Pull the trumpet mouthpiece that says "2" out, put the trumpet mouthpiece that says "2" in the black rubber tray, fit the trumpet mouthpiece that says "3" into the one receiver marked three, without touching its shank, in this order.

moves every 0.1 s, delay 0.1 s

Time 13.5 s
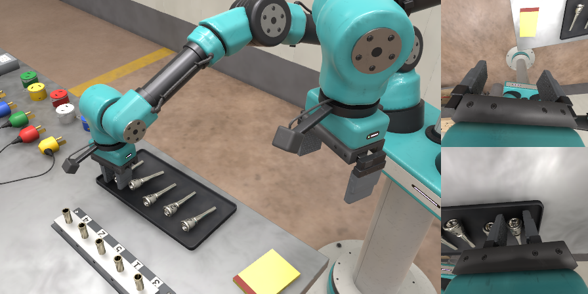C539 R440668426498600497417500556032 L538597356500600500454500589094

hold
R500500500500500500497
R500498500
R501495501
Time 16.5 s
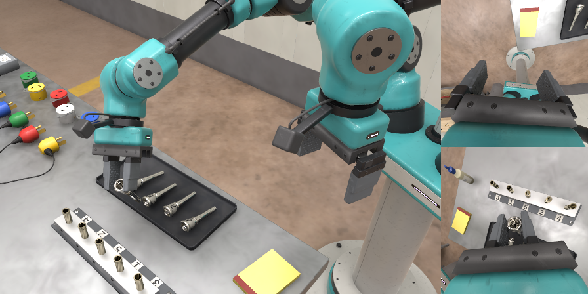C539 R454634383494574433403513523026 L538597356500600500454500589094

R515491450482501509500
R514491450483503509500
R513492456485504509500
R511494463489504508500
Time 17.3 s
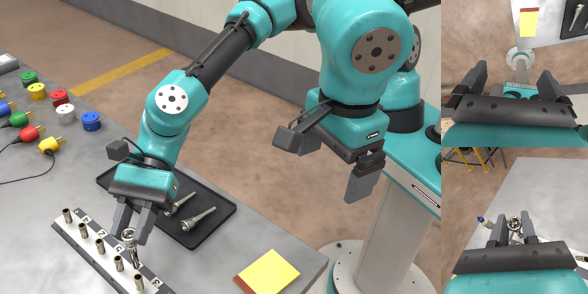C539 R463629352476543413404501526026 L538597356500600500454500589094

R500509499
R500508500
R500505501
hold
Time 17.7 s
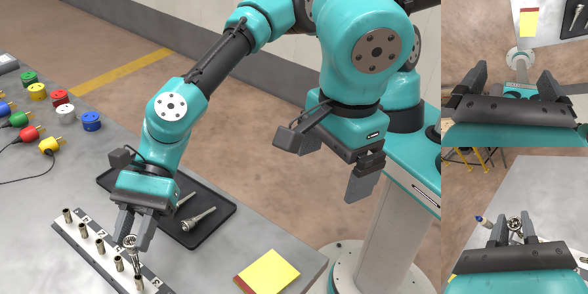C539 R464632351476542413404501526026 L538597356500600500454500589094

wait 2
R500501500
R499503500
R499505500
R499506500
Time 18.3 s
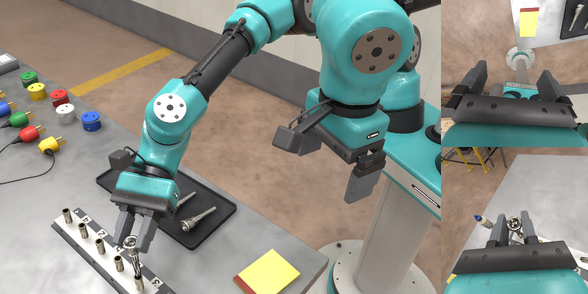C539 R464633352476542413404501526026 L538597356500600500454500589094

R499506500
R500506500
R500505500
R500506499
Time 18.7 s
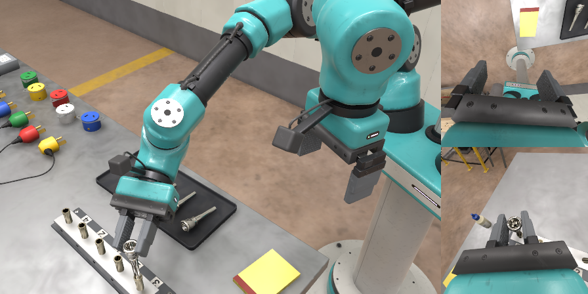C539 R463635352476542413404501526026 L538597356500600500454500589094

R500506499
R501505499
R500505500
R500506500
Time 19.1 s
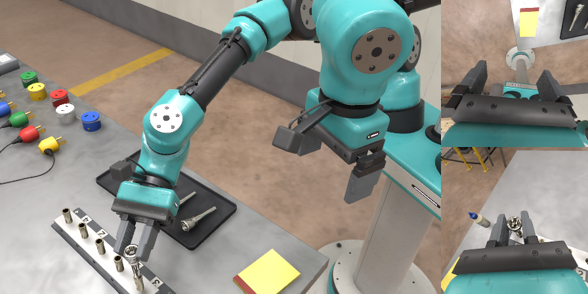C539 R463638351476543413404500526026 L538597356500600500454500589094

R500505500
R501506500
R500507500500500500500
R500509500
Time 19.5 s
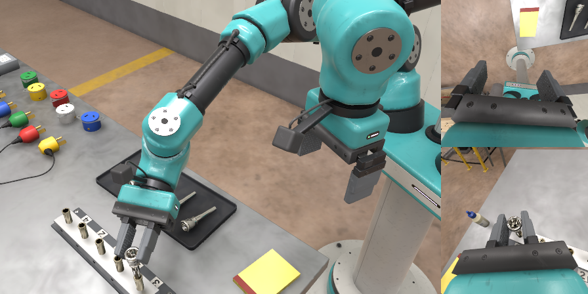C539 R463640351476542412404500526026 L538597356500600500454500589094

hold
hold
R500504499
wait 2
R500502499
R500500499
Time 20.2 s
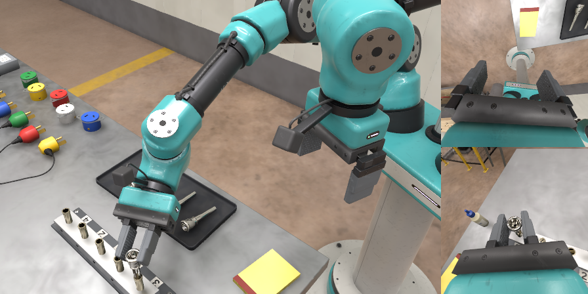C539 R463641351476542412404500526026 L538597356500600500454500589094

hold
hold
hold
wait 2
R500501499500500500524
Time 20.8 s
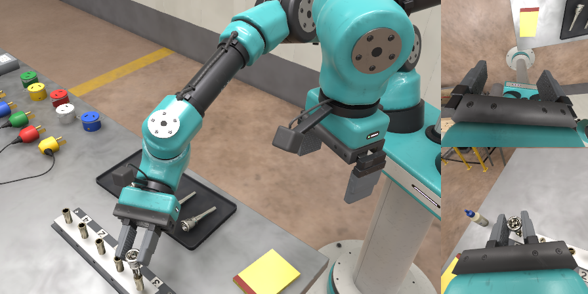C539 R463641351476542413404500527026 L538597356500600500454500589094

R500501500
R501499504
R503494511
R506486521
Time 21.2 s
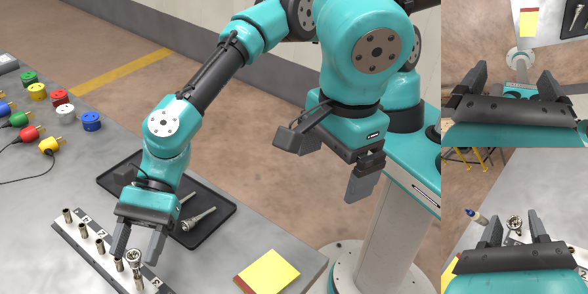C539 R464641353476542413404500527050 L538597356500600500454500589094

R508478529
R509471533
R509469533
R506474525
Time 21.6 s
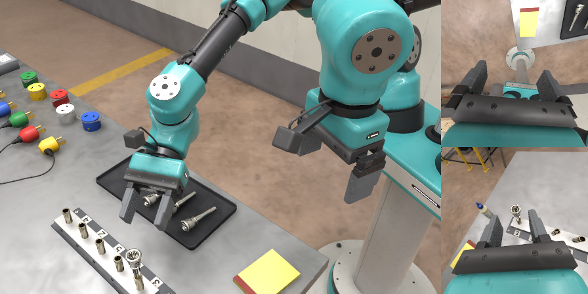C539 R467630365476542413404500527050 L538597356500600500454500589094

R504483515
R502493506
R501497502
hold
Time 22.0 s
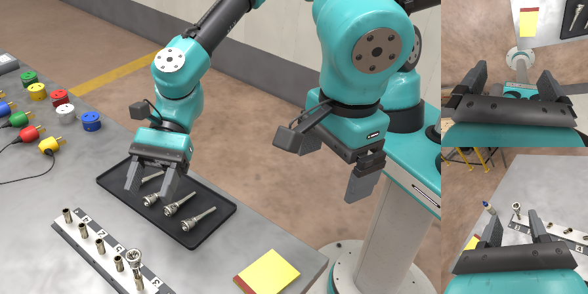C539 R469624371476542413404500527050 L538597356500600500454500589094

hold
hold
hold
hold
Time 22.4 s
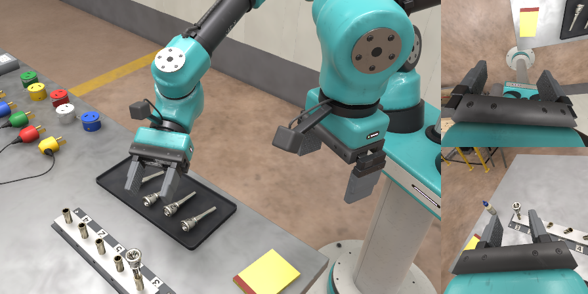C539 R469624371476542413404500527050 L538597356500600500454500589094

hold
hold
hold
hold
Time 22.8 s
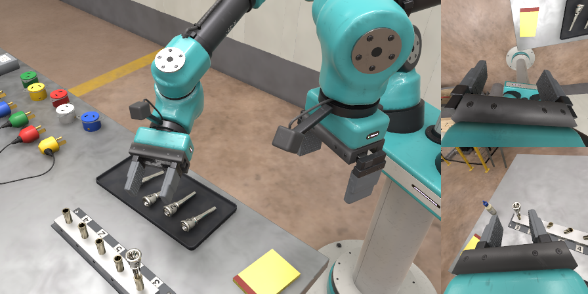C539 R469624371476542413404500527050 L538597356500600500454500589094

done
